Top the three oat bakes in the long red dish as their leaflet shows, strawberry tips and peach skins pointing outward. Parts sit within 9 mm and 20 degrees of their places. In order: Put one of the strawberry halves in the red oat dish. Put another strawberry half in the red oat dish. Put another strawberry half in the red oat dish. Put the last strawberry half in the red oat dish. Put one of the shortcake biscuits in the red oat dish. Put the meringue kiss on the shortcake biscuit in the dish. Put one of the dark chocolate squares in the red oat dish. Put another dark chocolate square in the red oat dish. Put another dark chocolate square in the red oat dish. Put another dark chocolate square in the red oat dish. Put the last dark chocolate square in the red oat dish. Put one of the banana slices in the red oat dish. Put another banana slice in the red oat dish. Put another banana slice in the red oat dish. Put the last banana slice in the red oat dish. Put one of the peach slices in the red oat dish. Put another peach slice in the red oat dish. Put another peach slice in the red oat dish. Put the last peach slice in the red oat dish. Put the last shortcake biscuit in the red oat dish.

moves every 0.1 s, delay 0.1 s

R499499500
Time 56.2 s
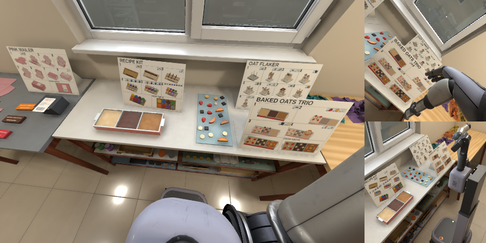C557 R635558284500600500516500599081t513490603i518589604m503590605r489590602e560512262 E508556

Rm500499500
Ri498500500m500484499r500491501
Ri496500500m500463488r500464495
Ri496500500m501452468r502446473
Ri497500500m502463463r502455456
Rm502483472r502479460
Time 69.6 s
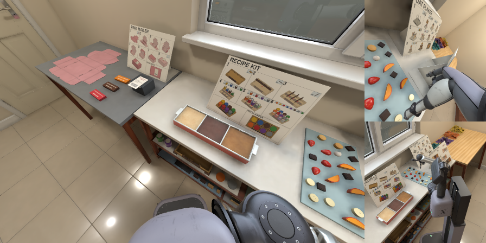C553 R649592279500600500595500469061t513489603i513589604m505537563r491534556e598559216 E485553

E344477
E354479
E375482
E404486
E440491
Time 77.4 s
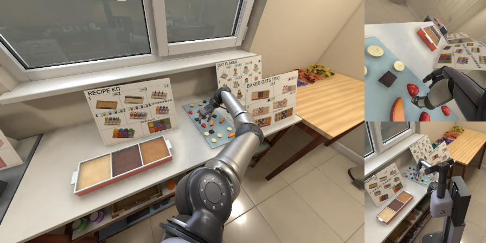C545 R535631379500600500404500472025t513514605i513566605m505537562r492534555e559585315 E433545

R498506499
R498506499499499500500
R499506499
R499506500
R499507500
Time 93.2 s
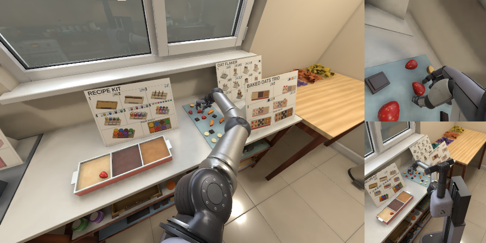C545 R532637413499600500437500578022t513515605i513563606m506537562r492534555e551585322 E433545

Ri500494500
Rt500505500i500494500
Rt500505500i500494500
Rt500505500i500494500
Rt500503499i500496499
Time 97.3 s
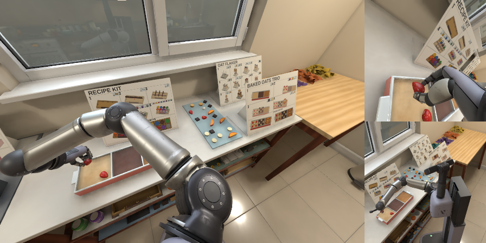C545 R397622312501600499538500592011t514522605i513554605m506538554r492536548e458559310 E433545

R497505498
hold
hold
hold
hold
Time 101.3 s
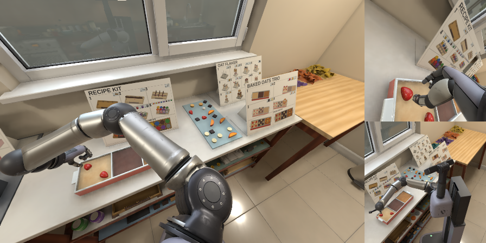C545 R397620314500600500532500595019t512517605i512562606m505536562r492534555e458558311 E433545

R530492530500481500500
R530496530500481500500
R529498528500481500500e545497529
R527499525500483500500e542502525
R522499521500486500500e536504520
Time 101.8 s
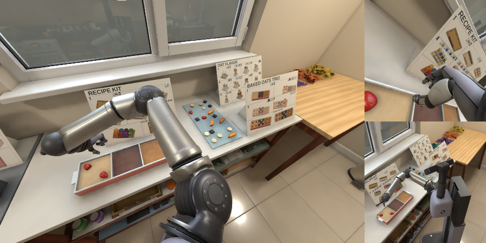C545 R409617327500600500503500600019t512517605i513562606m505536562r492534555e476553324 E433545

R517499517500489500500
R510499510
R505499504500497499500
hold
hold
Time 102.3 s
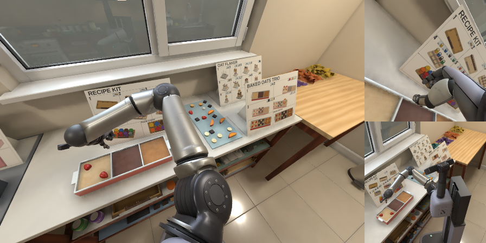C545 R415618333500600500490500600019t512517605i512562606m505536562r492534555e488554330 E433545

hold
B497498500
B489490500
R501499499 B478480501
R504498500500500501500 B467471501
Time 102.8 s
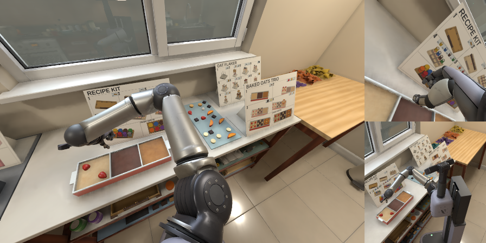C545 R416618333501600500490500600019t512517605i512562606m505536562r492534555e488554330 E433545

B459465501
B456461501
B456462502
B461466501
B469473501
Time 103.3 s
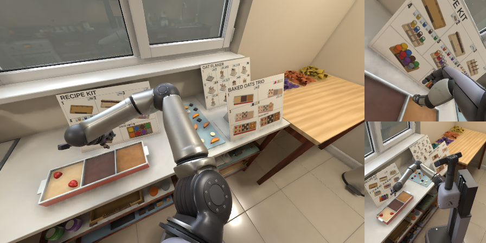C546 R415618333500600500490500600019t512517605i512562606m505536562r492534555e485554329 E433545

B479482501
B491492500
hold
hold
hold
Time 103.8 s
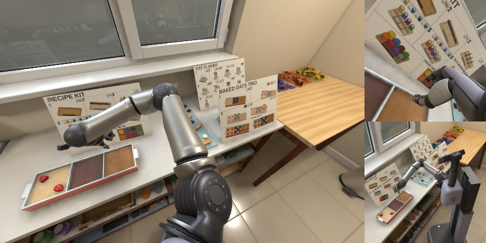C545 R415618333500600500490500600019t512517605i512562606m505536562r492534555e488554330 E433545

hold
hold
hold
hold
R510499500500496500500t500497500i500502500
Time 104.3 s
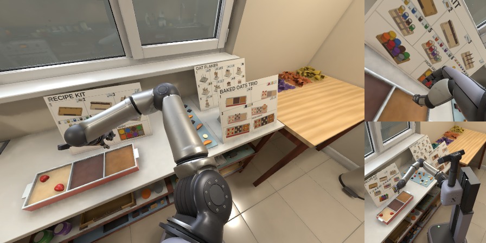C545 R415618333500600500490500600019t512517605i512562606m505536562r492534555e488554330 E433545

R521499502500491500500
R536499505500486500500t500498500
R545498507501482500500
R551499509500479500500
R553499512500477500500
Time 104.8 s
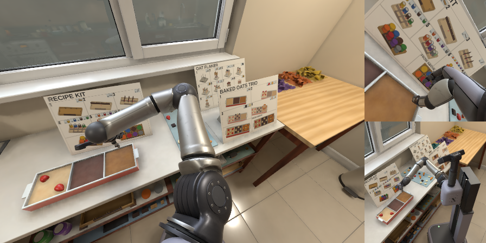C545 R428617335500600500473500596023t512515605i513564606m505537562r492534555e502556334 E433545

R553500515500477500500
R552500519500477500500
R550500523500477500500e573572474
R548500528500477499500e561563467
R546500533501476499500
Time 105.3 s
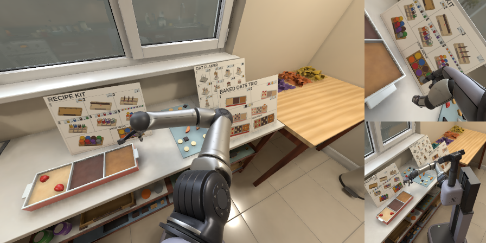C545 R450617343499600500441500581023t512515605i513564606m505537562r492534555e537581331 E433545

R544500537501476499500
R540500541501476499500
R535500544500477499500
R530500547500477500500
R526500549501476500500e496501503
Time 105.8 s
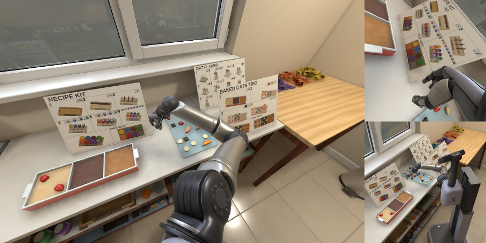C545 R468617360500600500416500555023t512515605i513564606m505537562r492534555e552596318 E433545

R522501551501476500500e489496510
R518504552501476500500
R514508553501476499500
R510513553501477499500
R507517549501478500500
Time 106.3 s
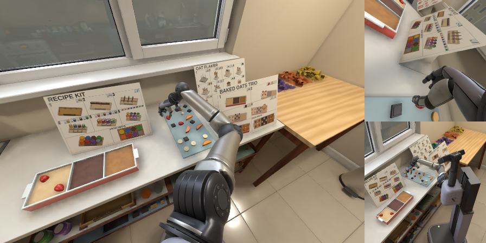C545 R478620383500600499402500521023t512515605i513564606m505537562r492534555e547593323 E433545

R505521543500480500500
R504521532501485500500
R504518522502490500500
R503511511
hold
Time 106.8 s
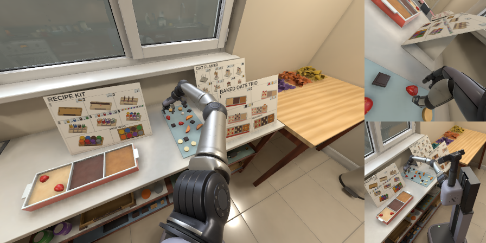C546 R480629398500600499400500496023t512515605i513564606m505537562r492534555e531575333 E433545

hold
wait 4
R499499498
hold
R499499498
R499499498501500500500
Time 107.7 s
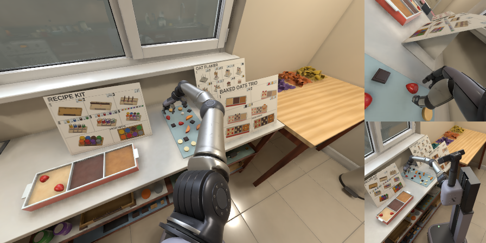C545 R480629399500600500400500495023t512515605i513564606m505537562r492534555e528573334 E433545

hold
hold
R496505498500498500500
R492512497500496500500
R492519497
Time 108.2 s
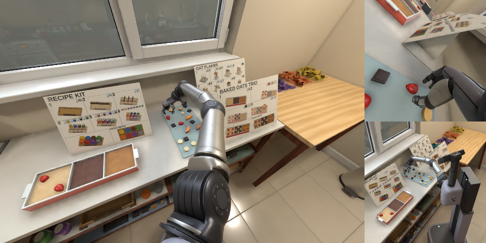C545 R479630398500600500400500495023t512515605i513564606m505537562r492534555e528573334 E433545

R496520497
R499515498
hold
hold
hold
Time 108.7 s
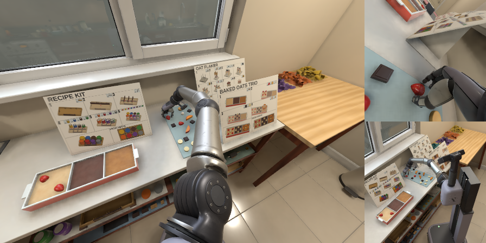C546 R477637398500600500400500492023t512515605i513564606m505537562r492534555e523573335 E433545

Rt500505500i500494500
R500498499499500500500t500506500i500493500
Ri500493500
Rt500505500i500492499
R500499498t500504500i500493500
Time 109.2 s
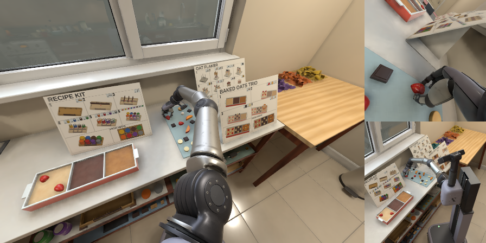C545 R477637398500600499400500492014t512520605i513558606m505537562r492534555e523572336 E433545

Rt500501499i500496499
Rt501506498i501493498m500500499r500500499
R500498498t501508498i501492497m500500497r500500497
R500488498t501509498
R500477496m500500497
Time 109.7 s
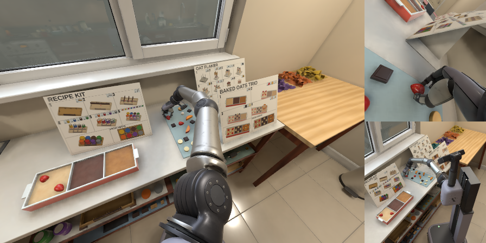C546 R477637398500600499400500492012t513521604i513554605m505537561r492534554e523572335 E433545

R499471487m500500497r500500498
R498472478t500506499i501496499r500500498
R496474471t500505499m500500498e536540487
R495475461r500501499e532542484
R494476450e530538481
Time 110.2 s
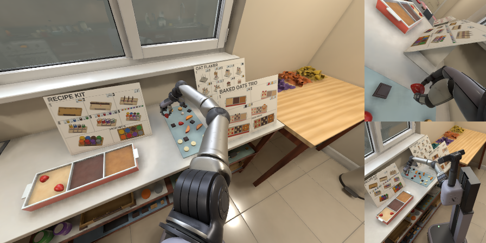C546 R476626390499600499400499492012t513521604i513555605m505537557r492534551e534580332 E433545

R493479441501499499500t500506499i500494499e528535479
R491483437t500507499r500501499e524530479
R487489435i501493499m500500499e519524481
R484494434499500500500t500508498i501492498
R480497434i501491498m500501498r500500499
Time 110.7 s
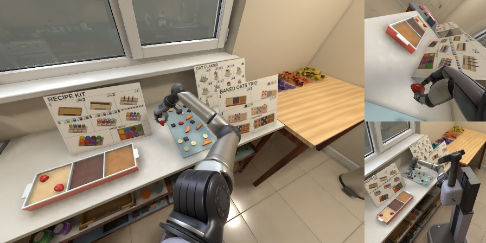C545 R472618365500600501400500491012t513522604i513555606m505537556r492535550e546595323 E433545

R477499435499501500500
R473500436499501500500t501505499r500500499e504505495
R470501438499502500500t500502500i500497499e499499501
R468501440499503500500t500499502i500500502m500499508r500499507e493494507
R476500457
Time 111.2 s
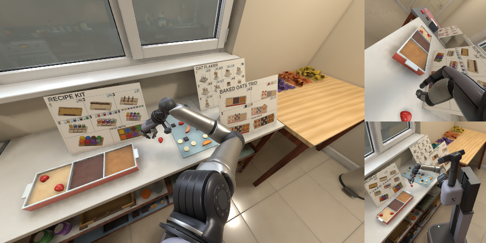C545 R461618338500600501400501494000t513529603i514546604m505538554r492535549e550599319 E433545

R487500477t500501501i500499501r500499506
Rt500504500i501495499
Rt500505500
R500499499500500500500t500502500i500498500
R503499504t500491500i498514500
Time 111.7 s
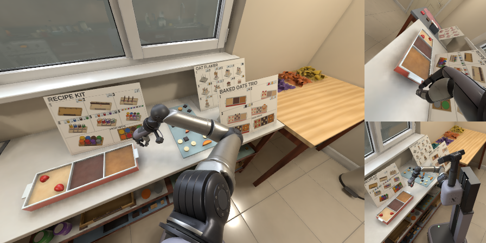C545 R456618330500600500400500496000t513531604i514543605m505537562r492534556e548597321 E433545

R508499513500499500500t500483500i498520500
R514500524500498500500t500485500
R520500533500497500500
R524503540500497500500i500504500
R527508544500497500500e504508493
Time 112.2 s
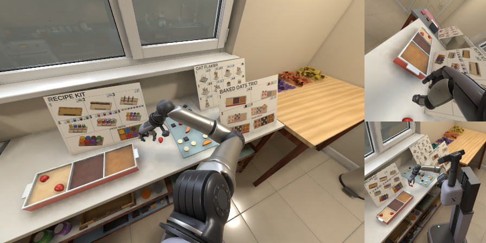C545 R462618338500600500400500493021t513516604i512563605m505537562r492534556e550598319 E433545

R525516541500497500500e502509494
R520524533
R513526521501498500500
R507524511
R503517504
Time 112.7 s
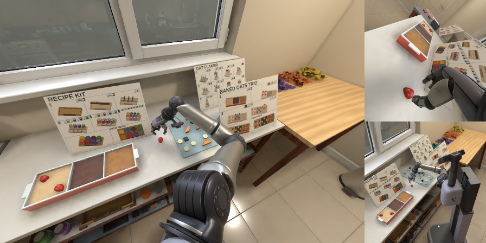C545 R471626353500600500401500490022t513515604i513563605m505537562r492534556e551602316 E433545

hold
hold
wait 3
R499500500
hold
hold
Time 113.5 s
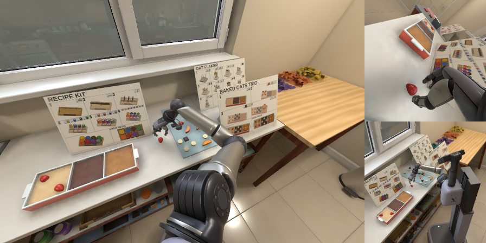C545 R472630354500600500401500489022t513515604i513563605m505537562r492534556e552602316 E433545

R499499500
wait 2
R499500499
R496503499499499499500
R493507499499498499500
R492514499
R495520499500498500500
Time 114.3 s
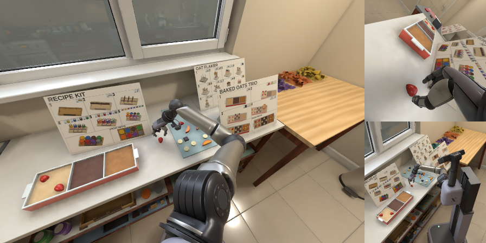C545 R470631354500600499401500488022t513515604i513563605m505537562r492534556e551602317 E433545

R498521499
R500518499e500506497
R500512499
R499505499
hold
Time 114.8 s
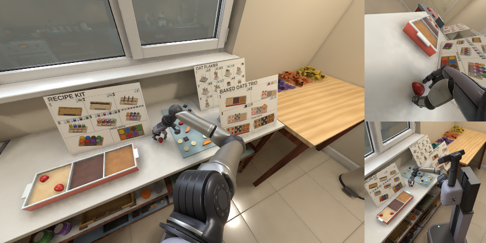C545 R469639354500600499401500487022t513515604i513563605m505537562r492534556e551603316 E433545

hold
R499499500t500504500i500496500
R499499500501501500500t500505500
Rt500505500i500496500
R499499499t500504500i500496500
Rt500504500i500496500
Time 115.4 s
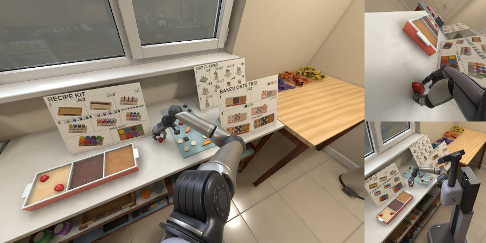C545 R469639354500600500401500488016t513520604i513560605m505537562r492534556e551603316 E433545

Ri500496500
Rt500504500i500496500
Rt499500500i500499500
Rt500504499i500496499m500500499r500500499
Rt501506498i501493498m500500497r500500497
hold
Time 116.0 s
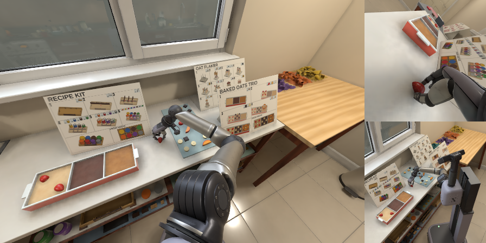C545 R469639354500600500401500488012t513522605i513556605m505537562r492534556e551603316 E433545

Rt501507499m500500497
Rt500507499m500500497r500500498
Rr500500498
Rm500500497r500500498
R499498500
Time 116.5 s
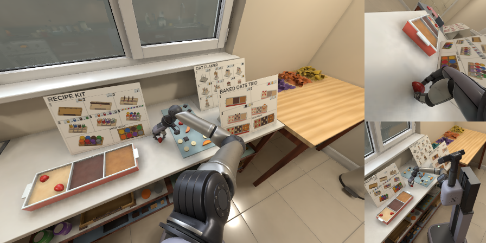C545 R469639354500600500401500488010t513523604i513556605m505537557r492534552e551603316 E433545

R499488499i500493499m500500498r500500498
R497477499500501500500
R487465495500502500500
R475460491500504500500e488487515
R460462485500506500500i501493498m500501499r500501499
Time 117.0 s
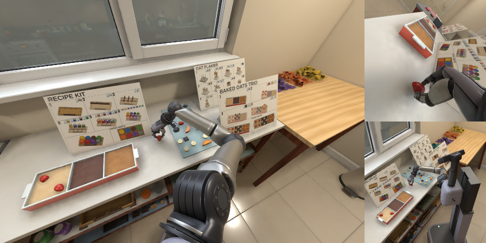C545 R468632354500600500401500489010t513523604i512556606m505537555r492534549e550601318 E433545

R451468481500507500500
R444476477500507500500
R442482475500507501500
R441488473500507501500
R441492471500507501500
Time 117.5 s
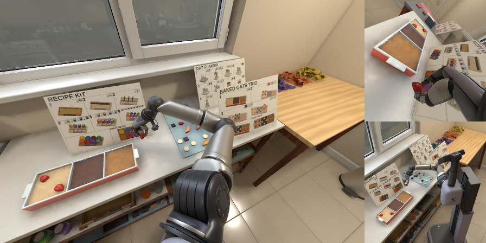C545 R447619346501600500400501498011t513523604i512555605m505538554r492535548e540587329 E433545

R441496470500507501500
R441499469500507501500
R442500467500507501500
R443500465500508501500
R444500463499508501500
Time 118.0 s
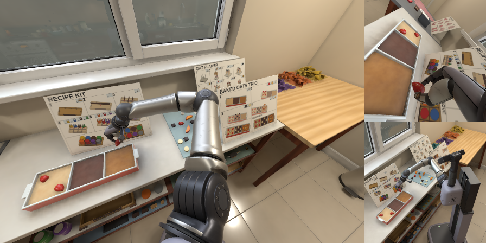C545 R421617334501600500400501509011t513523604i512555605m505538554r492535548e518560335 E433545

R445500462499507501500e435474484
R445500460500507501500e437481480
R446499459500507501500e438487476
R448499457500507501500e440490472
R449499457500507501500e443494468
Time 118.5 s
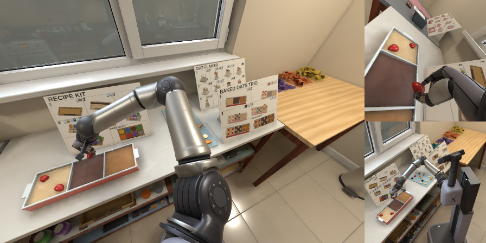C545 R397617318500600500402500520011t513523604i512555605m505538554r492535548e489548328 E433545

R450499455500507501500e446498465
R451499454500507501500e449502462
R453500453500508500500e451506459
R455502453500507500500e454511457
R460507456500507501500e459515458
